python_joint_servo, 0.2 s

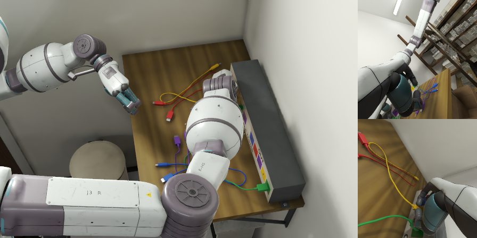R joints 91 12 -101 80 60 -29 -13, 756 237 49, 47 3 -88, 4 100 5, 0, tips 24 43 133, 29 71 136, 9 55 79. L joints -8 21 17 134 90 -66 -67, 420 185 115, 43 -50 -76, -26 73 -63, 6, tips 24 -39 133, 26 -77 135, 9 -55 93. Torso joints 534. Base. Camera 418 -640 1205, 10 58 -81, 98 -18 -1
right.servo_j([1.597, 0.205, -1.760, 1.393, 1.040, -0.513, -0.221])
right.gripper.move(0.000)
right.move_thumb(0.024, 0.043, 0.133)
right.move_index(0.029, 0.071, 0.136)
right.move_middle(0.009, 0.055, 0.079)
left.servo_j([-0.134, 0.373, 0.300, 2.332, 1.579, -1.148, -1.165])
left.gripper.move(0.006)
left.move_thumb(0.024, -0.039, 0.133)
left.move_index(0.026, -0.077, 0.135)
left.move_middle(0.009, -0.055, 0.093)
torso.move(0.534)
base.move(0.000, 0.000, 0.000)

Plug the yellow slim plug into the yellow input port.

right.servo_j([1.597, 0.203, -1.761, 1.388, 1.046, -0.511, -0.226])
right.gripper.move(0.001)
right.move_thumb(0.026, 0.063, 0.122)
right.move_index(0.031, 0.052, 0.123)
right.move_middle(0.009, 0.056, 0.079)
left.servo_j([-0.134, 0.373, 0.300, 2.331, 1.579, -1.149, -1.165])
left.move_thumb(0.024, -0.040, 0.133)
left.move_index(0.027, -0.077, 0.136)
